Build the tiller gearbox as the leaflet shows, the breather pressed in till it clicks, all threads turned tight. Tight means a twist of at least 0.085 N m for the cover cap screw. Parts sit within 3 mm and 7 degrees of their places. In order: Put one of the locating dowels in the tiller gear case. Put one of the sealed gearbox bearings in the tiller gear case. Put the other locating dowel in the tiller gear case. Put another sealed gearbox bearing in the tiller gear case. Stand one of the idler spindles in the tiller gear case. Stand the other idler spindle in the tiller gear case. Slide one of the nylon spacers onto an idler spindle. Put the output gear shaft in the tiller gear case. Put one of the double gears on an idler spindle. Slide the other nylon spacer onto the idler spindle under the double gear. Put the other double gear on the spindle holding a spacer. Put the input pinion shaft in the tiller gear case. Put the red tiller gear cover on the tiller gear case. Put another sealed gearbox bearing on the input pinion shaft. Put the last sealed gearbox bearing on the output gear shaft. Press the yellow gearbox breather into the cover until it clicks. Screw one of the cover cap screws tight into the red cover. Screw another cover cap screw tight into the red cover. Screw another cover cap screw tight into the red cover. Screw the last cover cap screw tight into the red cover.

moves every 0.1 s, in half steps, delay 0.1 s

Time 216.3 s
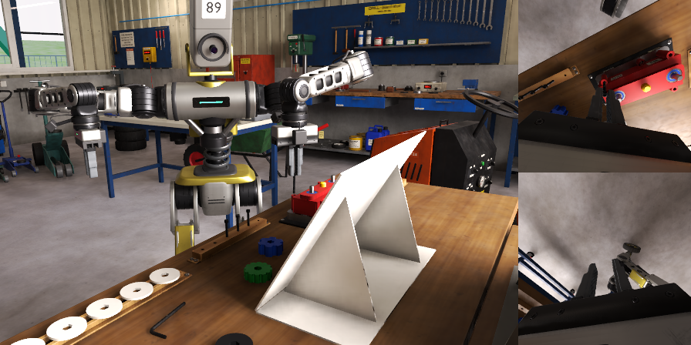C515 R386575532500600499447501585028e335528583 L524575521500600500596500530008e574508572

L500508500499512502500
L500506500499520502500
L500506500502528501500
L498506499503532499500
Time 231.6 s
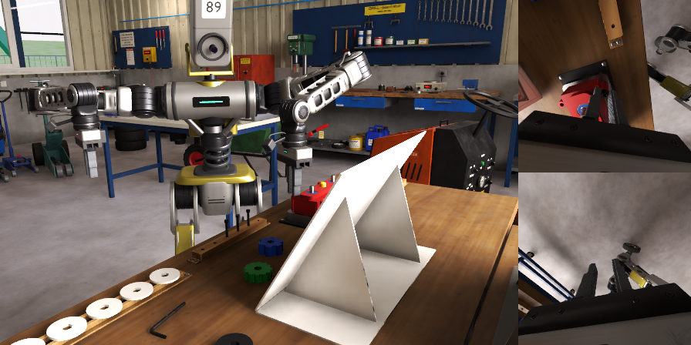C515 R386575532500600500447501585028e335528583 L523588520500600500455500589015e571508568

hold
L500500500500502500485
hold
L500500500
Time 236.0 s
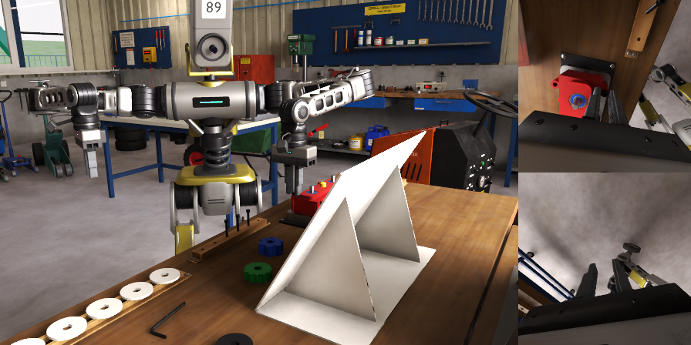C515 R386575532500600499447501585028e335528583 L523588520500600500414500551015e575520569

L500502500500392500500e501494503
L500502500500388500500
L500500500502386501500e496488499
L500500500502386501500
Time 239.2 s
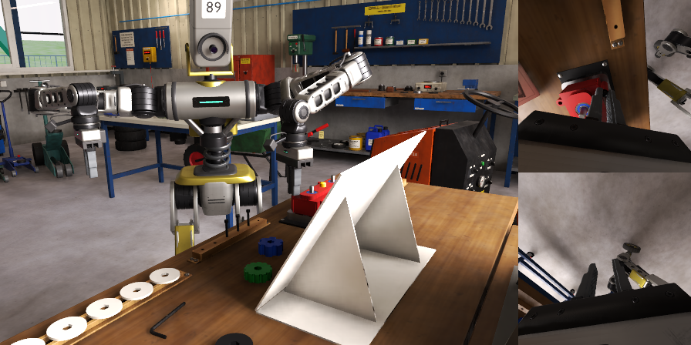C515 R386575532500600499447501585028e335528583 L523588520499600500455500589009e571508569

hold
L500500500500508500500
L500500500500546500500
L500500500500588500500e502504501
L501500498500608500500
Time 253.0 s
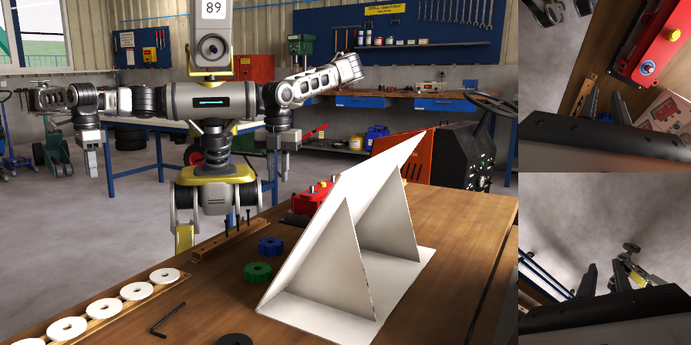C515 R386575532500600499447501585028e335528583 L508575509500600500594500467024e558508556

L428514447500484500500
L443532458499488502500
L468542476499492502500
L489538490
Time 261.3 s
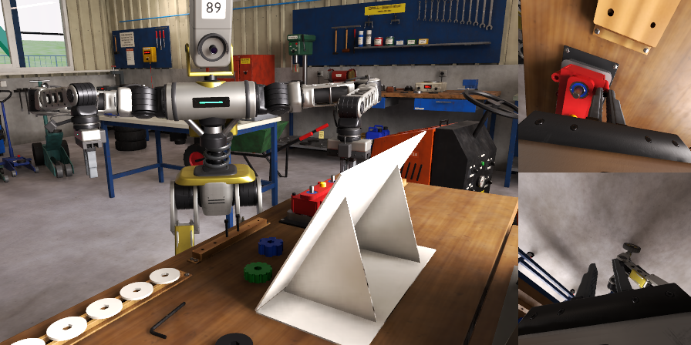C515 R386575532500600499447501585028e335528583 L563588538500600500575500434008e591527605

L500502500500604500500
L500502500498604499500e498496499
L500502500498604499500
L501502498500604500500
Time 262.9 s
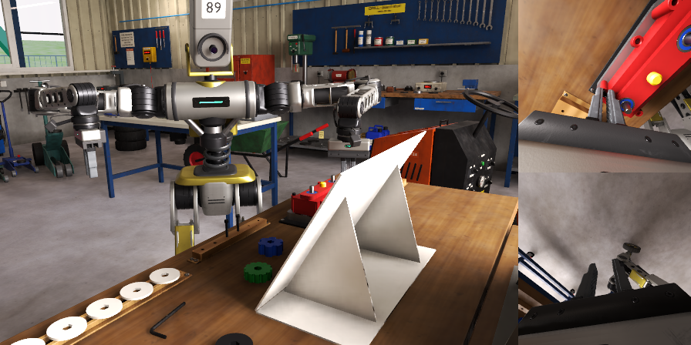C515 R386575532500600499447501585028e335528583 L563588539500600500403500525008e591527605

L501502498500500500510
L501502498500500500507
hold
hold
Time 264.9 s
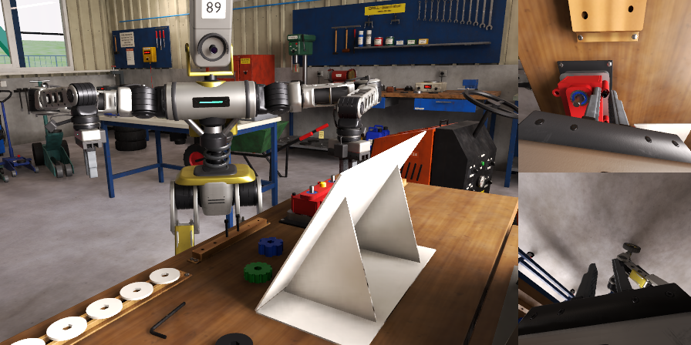C515 R386575532500600499447501585028e335528583 L563588538500600500579500439015e591528605

L500500500500388500500
L500500500500386500500
L500500500502386501500
L500500500500388500500
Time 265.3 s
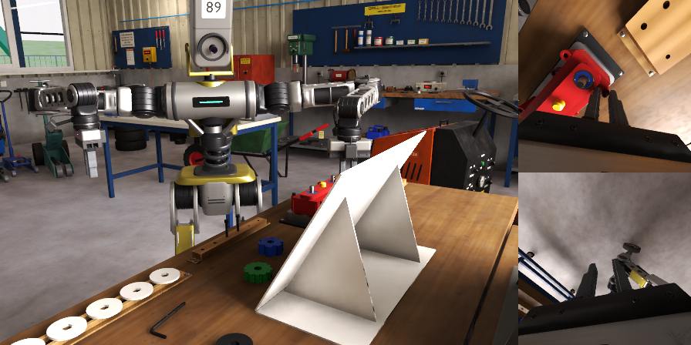C515 R386575532500600499447501585028e335528583 L563588539500600500598500518015e591527605

L500500500500388500500
L500500500500386500500
L500500500500386500500e498494499
L500500500500388500500
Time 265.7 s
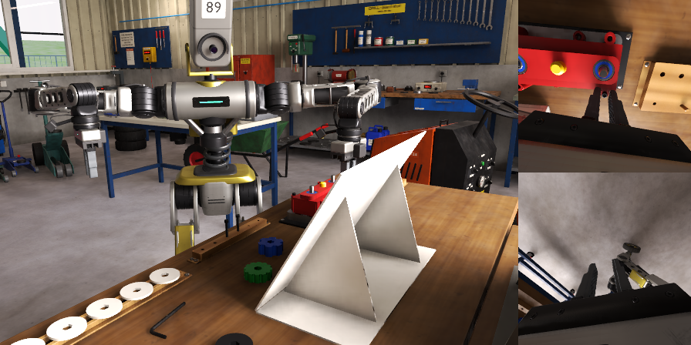C515 R386575532500600499447501585028e335528583 L563588538500600500552500585015e591527605

L500500500500388500500
L500500500502388501500
L500500500502388501500
L500500500500386500500
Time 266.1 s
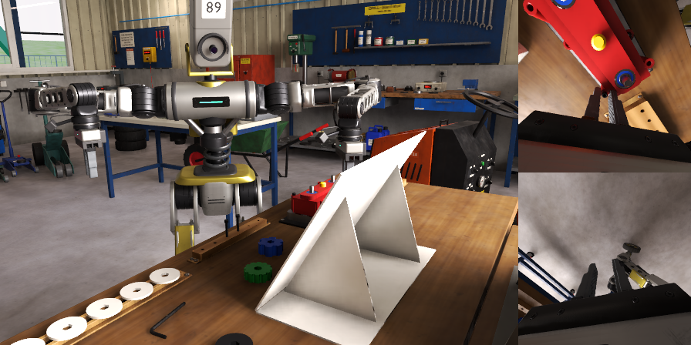C515 R386575532500600499447501585028e335528583 L563588538500600500473500596015e591527605

L500500500500394500500e498494499
L500500500500434500500
L501498498500476500500
hold
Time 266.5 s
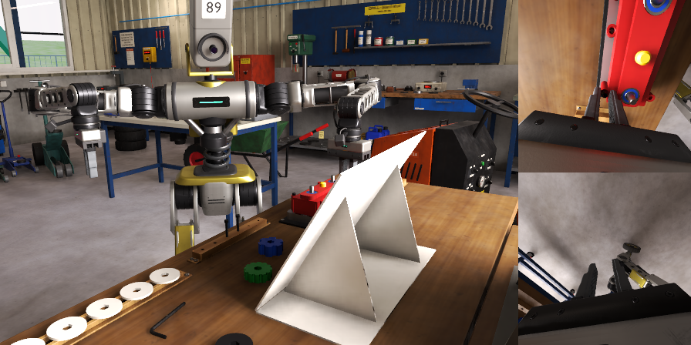C515 R386575532500600499447501585028e335528583 L563588538500600500422500563015e591526605

L500500500500500500485
hold
hold
hold
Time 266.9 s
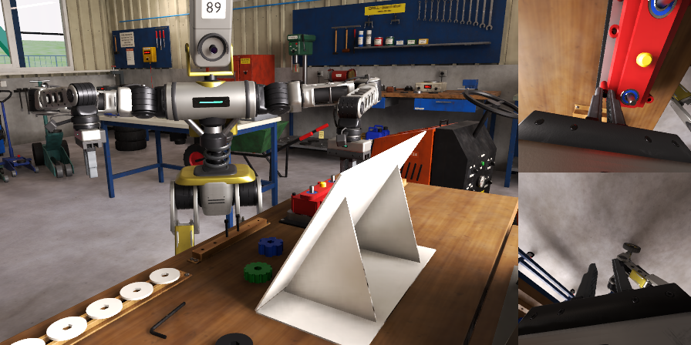C515 R386575532500600499447501585028e335528583 L563588538500600500422500563009e591526605

L500502500500508500500
L500502500500546500500
L500502500500588500500
L500502500498610499500
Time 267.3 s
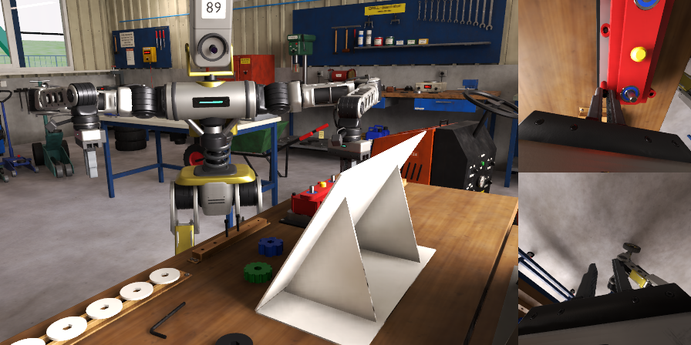C515 R386575532500600499447501585028e335528583 L563588538500600500447499585009e591527605

L500500500498614499500
L500500500500612500500
L501500498500612500500
L501500498500612500500e500496500
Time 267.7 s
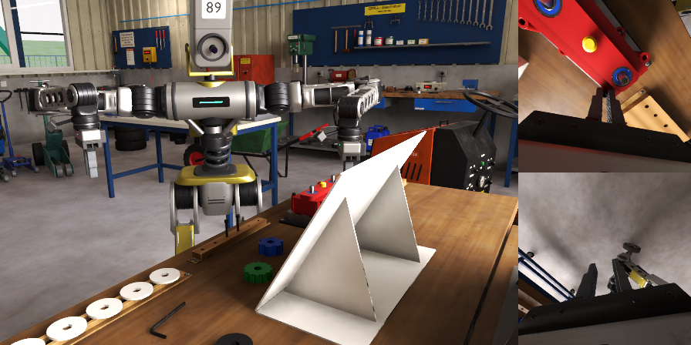C515 R386575532500600499447501585028e335528583 L563588539500600500527500596009e591527605

L501500498500612500500
L501500498498614499500
L501500498498614499500
L501500498500612500500e499494502
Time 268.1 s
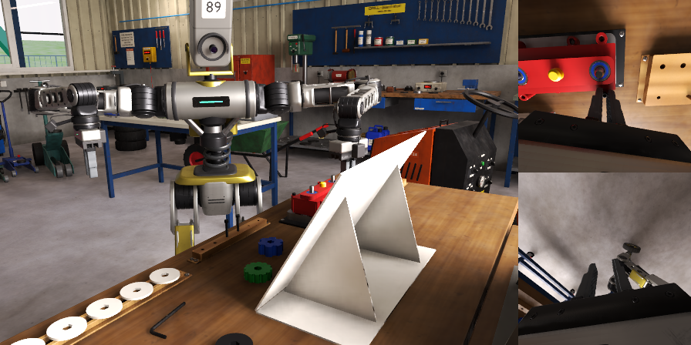C515 R386575532500600499447501585028e335528583 L563588539500600500590500544009e591527605

L501500498500612500500
L501500498500614500500
L501500498499614502500
L501500498497612501500
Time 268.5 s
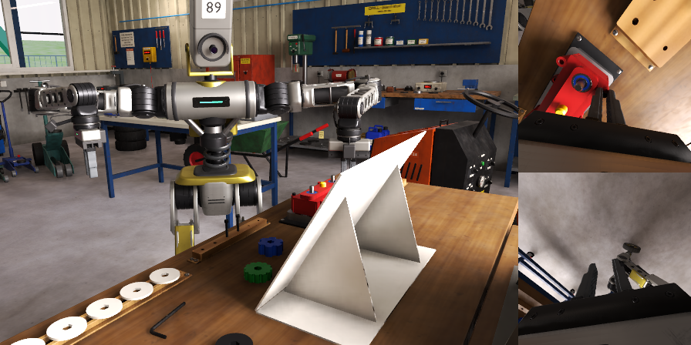C515 R386575532500600499447501585028e335528583 L563588539500600501593500463009e591527605

L501500498498612499500
L501500498500612500500
L501500498500614500500e499492502
L501500498500614500500
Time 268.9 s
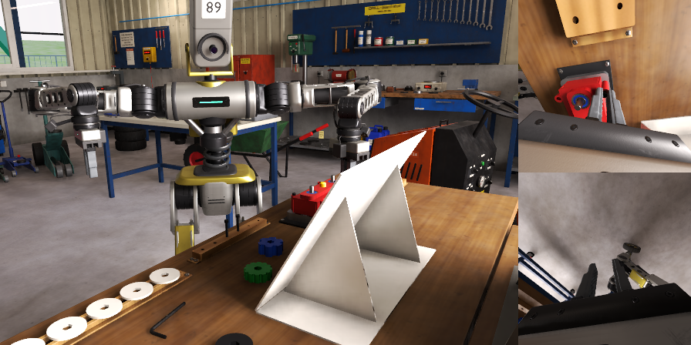C515 R386575532500600499447501585028e335528583 L563588539500600500535500406009e591527605

L501500498500612500500
L500500500500612500500
L500500500500612500500
L500500500499614502500
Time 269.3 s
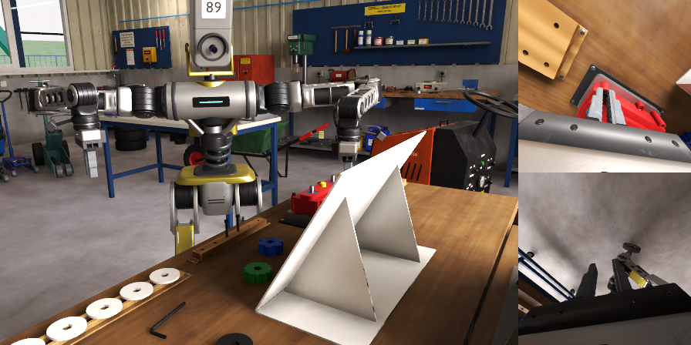C515 R386575532500600499447501585028e335528583 L563588539500600500454500411009e591527605

L500500500499614502500
L500500500500612500500
L500500500498612499500e498496499
L500500500498614499500
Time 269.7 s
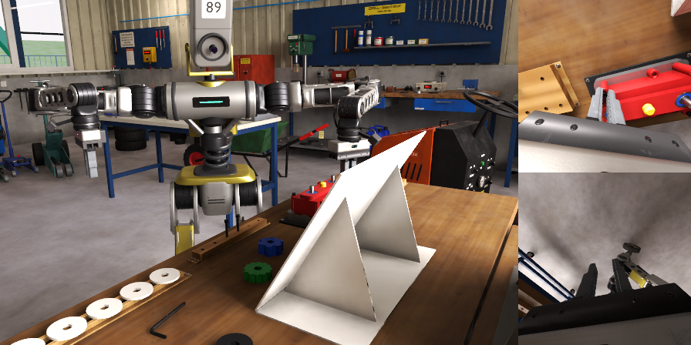C515 R386575531500600499447501585028e335528583 L563588538500600500403500475009e591527605

L500500500500606500500
L500500500500566500500
L500500500500524500500
hold
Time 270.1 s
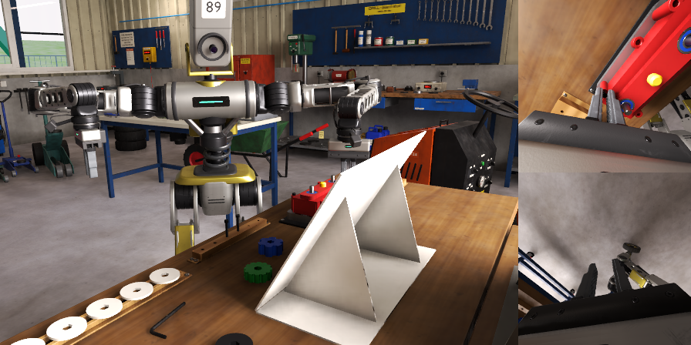C515 R386575532500600499447501585028e335528583 L563588538500600500403500525009e591527605

hold
L500500500500500500510
L500500500500500500506
hold
hold
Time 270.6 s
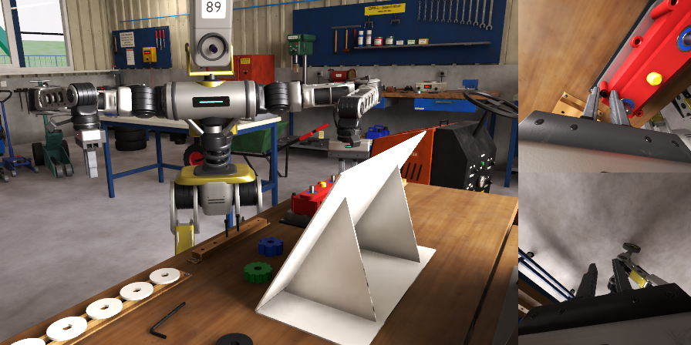C515 R386575532500600499447501585028e335528583 L563588538500600500403500525015e591527605

L500500500500492500500
L500500500500454500500
L500500500500412500500
L500500500500392500500
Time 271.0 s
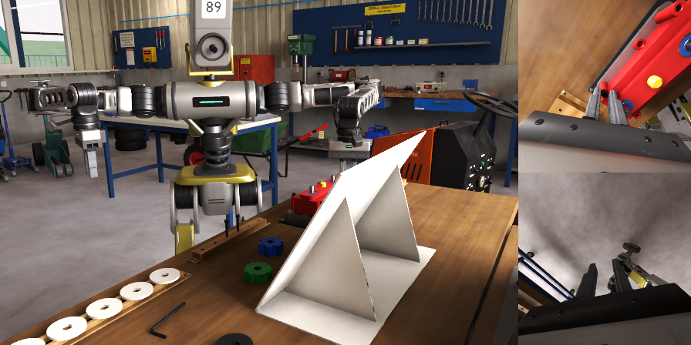C515 R386575532500600499447501585028e335528583 L563588538500600500400500492015e591528605

L500500500500388500500e498496499
L500500500500386500500
L500498500500386500500
L500500500502388501500
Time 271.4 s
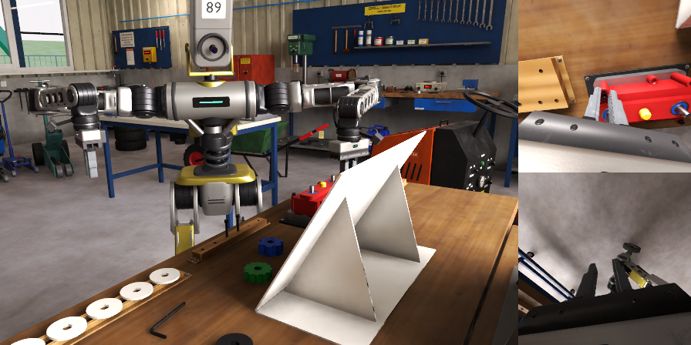C515 R386575532500600499447501585028e335528583 L563588538500600500431500428015e591527605

L500500500500388500500
L500500500500386500500e499494502
L500500500500386500500
L501500498500388500500
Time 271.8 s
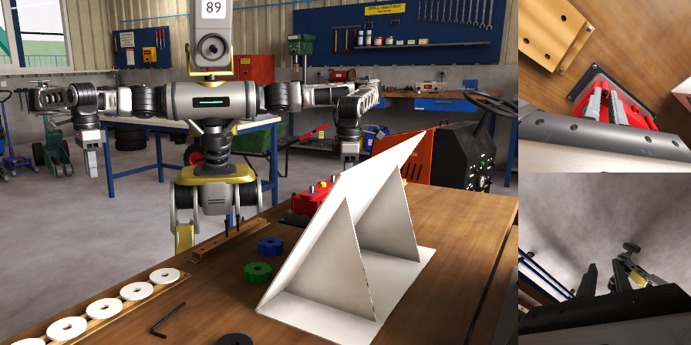C515 R386575531500600499447501585028e335528583 L563588538500600500508500400015e591527604

L500502500500388500500
L500500500500386500500
L499500502500386500500
L500500500500388500500
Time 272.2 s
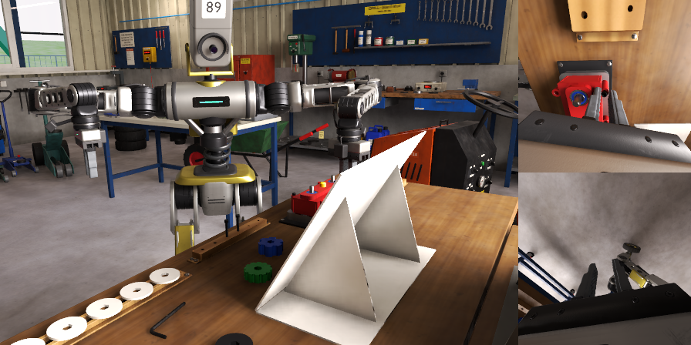C515 R386575532500600499447501585028e335528583 L563588538500600500579500439015e591527605

L500500500500388500500e499496502
L500500500500388500500
L500498500500388500500
L500500500500386500500
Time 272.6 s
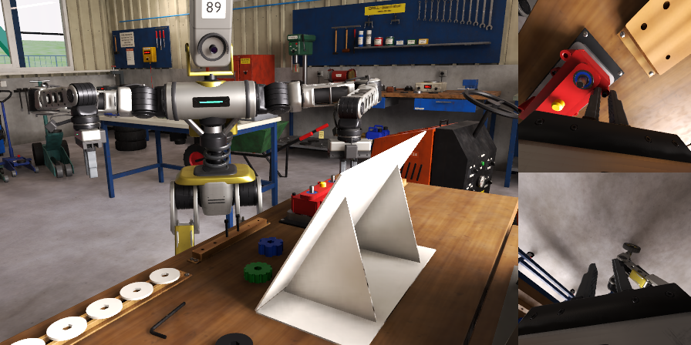C515 R386575532500600500447501585028e335528583 L563588538500600500598500517015e591527605

L500500500500386500500
L500500500500388500500e498494499
L500500500500388500500
L500500500500388500500
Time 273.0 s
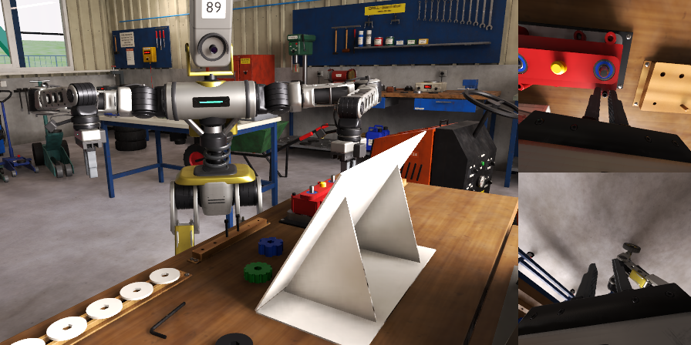C515 R386575532500600499447501585028e335528583 L563588538500600500553500585015e591527605

L500500500502386501500
L500500500502386501500
L500500500500388500500
L500500500500388500500
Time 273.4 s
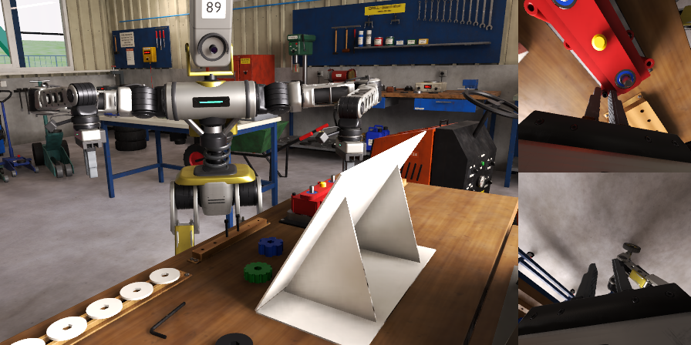C515 R386575531500600499447501585028e335528583 L563588538500600500472500596015e591527605

L500500500500394500500e498494499
L500500500500434500500
L500500500500476500500
hold
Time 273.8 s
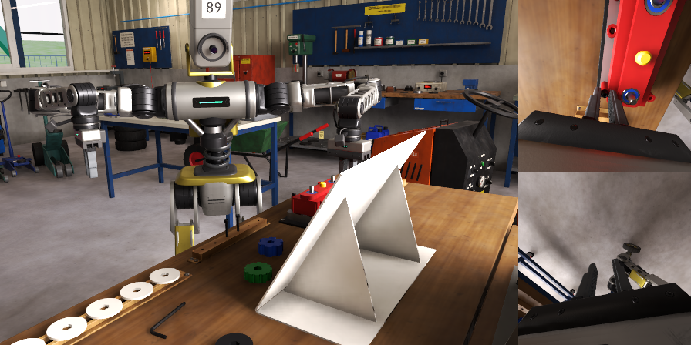C515 R386575532500600500447501585028e335528583 L563588538500600500423500563015e591527605

L500500500500500500485
hold
hold
hold
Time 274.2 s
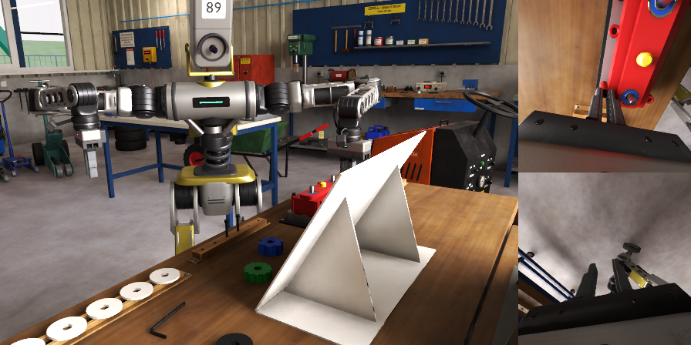C515 R386575532500600499447501585028e335528583 L563588539500600500422500563008e591527605

L500500500500508500500
L500500500500546500500
L500500500500588500500
L500500500500608500500
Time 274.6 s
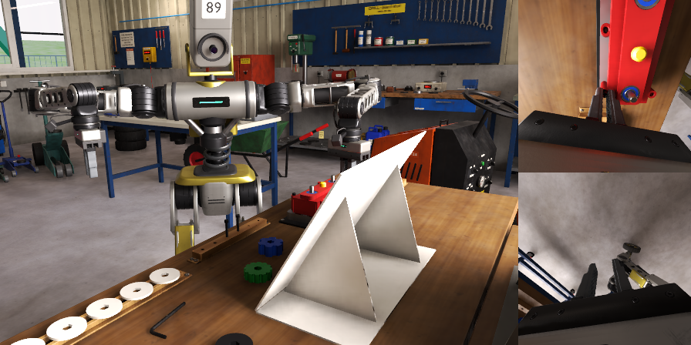C515 R386575532500600499447501585028e335528583 L563588539500600500447500585008e591527605

L500500500500612500500
L500500500500614500500
L501500498498614499500e498494499
L501500498498612499500
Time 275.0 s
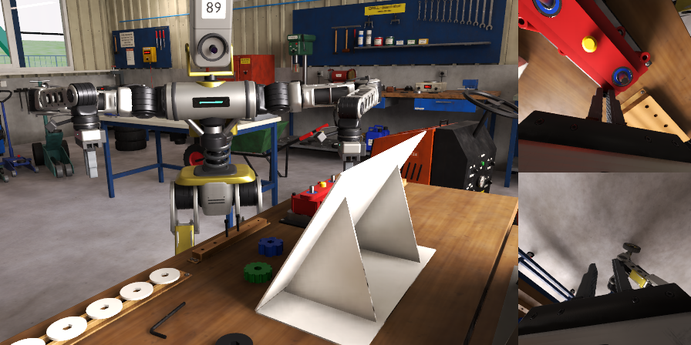C515 R386575532500600499447501585028e335528583 L563588539500600500527500596008e591527605

L501498498500612500500
L501498498500614500500
L501498498498614499500
L501498498498612499500
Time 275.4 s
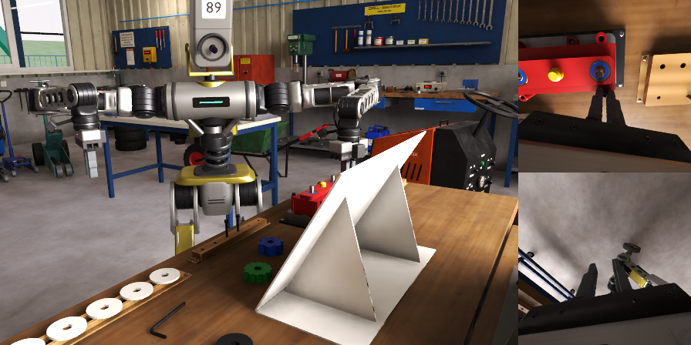C515 R386575532500600499447501585028e335528583 L563588539500600500590500544008e591527605

L501498498499612502500
L501498498499612502500e499496502
L501498498498612499500
L501498498498614499500
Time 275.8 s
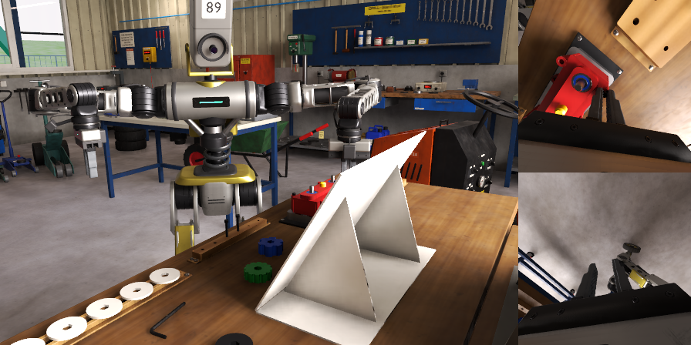C515 R386575532500600499447501585028e335528583 L563588539500600500593500463008e591527605

L501498498498614499500
L501498498500612500500
L501498498500612500500e500498500
L501498498499614502500
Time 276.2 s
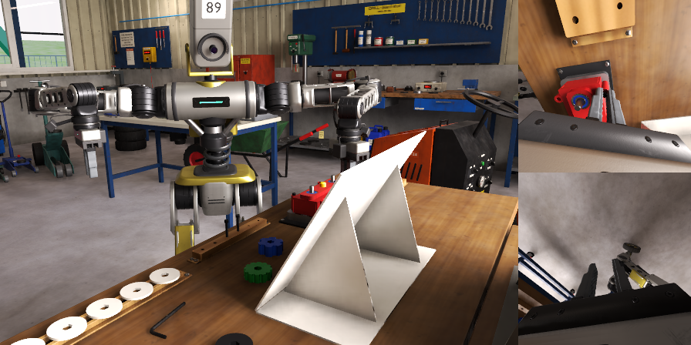C515 R386575532500600499447501585028e335528583 L563588539500600500535500406008e591527605

L500498500499614502500
L500498500498612499500
L500498500498612499500e498496499
L500498500500612500500
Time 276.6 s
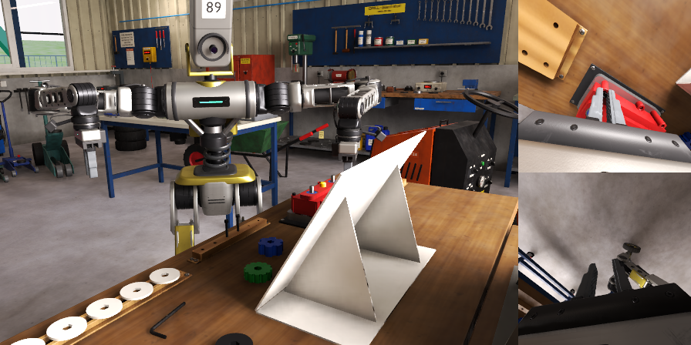C515 R386575531500600500447501585028e335528583 L563588539500600500454500411008e591527605

L500498500500614500500
L500498500500614500500
L500498500500612500500
L500498500500612500500
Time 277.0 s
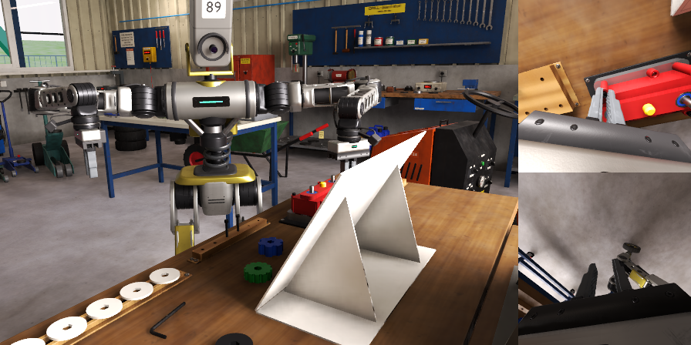C515 R386575531500600500447501585028e335528583 L563588539500600500403500475008e591528605

L500498500500606500500e498494499
L500498500500566500500
L500498500500524500500
hold
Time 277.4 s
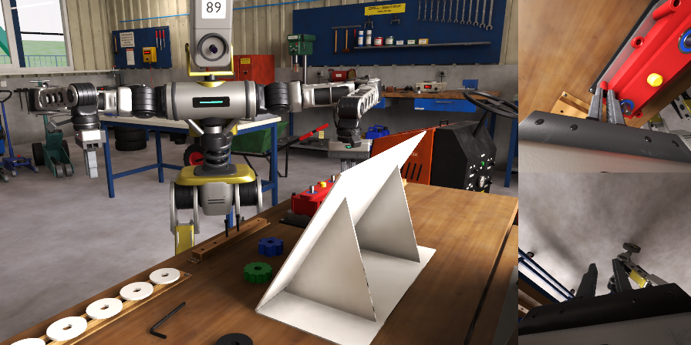C515 R386575532500600500447501585028e335528583 L563588539500600500403500525008e591527605

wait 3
L500496500
hold
hold
L500496500500500500510
L500496500500500500507
hold
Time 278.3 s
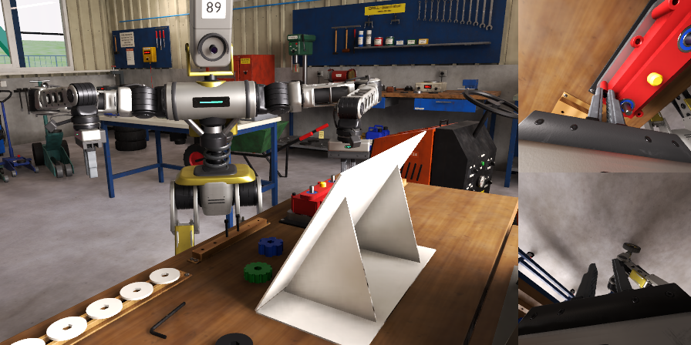C515 R386575531500600499447501585028e335528583 L563588538500600500403500525018e591527605

hold
L500500500500476500500
L500500500500432500500
L500500500500398500500
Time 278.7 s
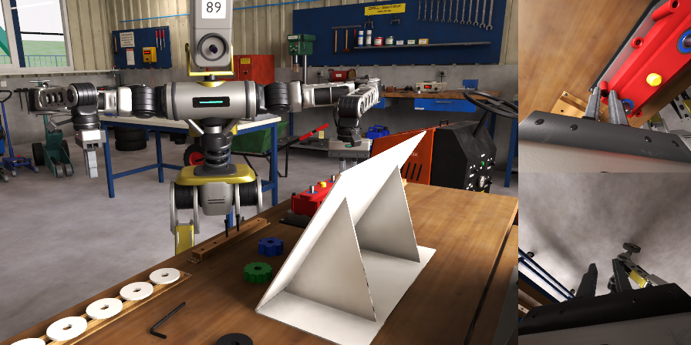C515 R386575532500600499447501585028e335528583 L563588538500600500401500512015e591527605

L500500500500388500500
L500502500500388500500
L500500500500388500500
L500500500500386500500e498494499
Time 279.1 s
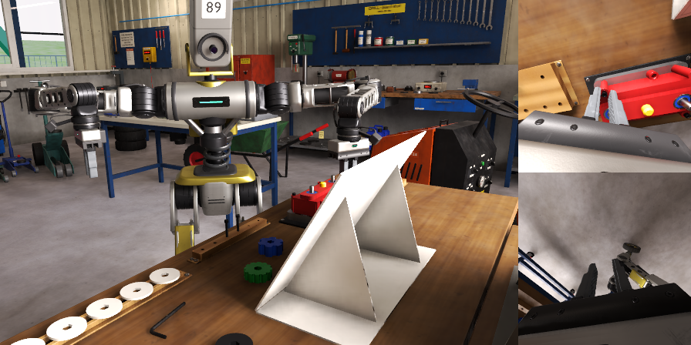C515 R386575532500600499447501585028e335528583 L563588538500600500424500435015e591528605

L500500500500386500500
L500500500500388500500
L499500502500388500500
L500500500500388500500
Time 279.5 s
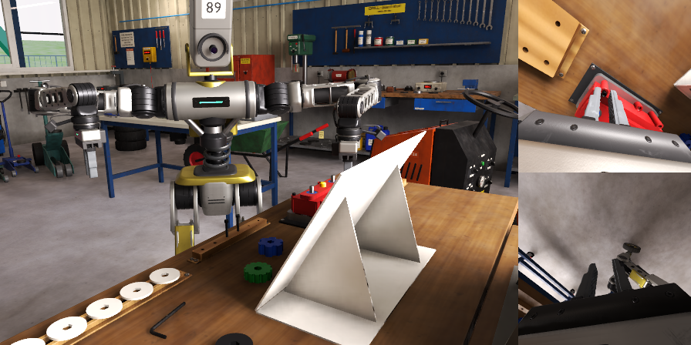C515 R386575532500600499447501585028e335528583 L563588539500600500497500400015e591527605

L500500500500388500500
L500500500500386500500e499494502
L500500500500386500500
L498498499500388500500
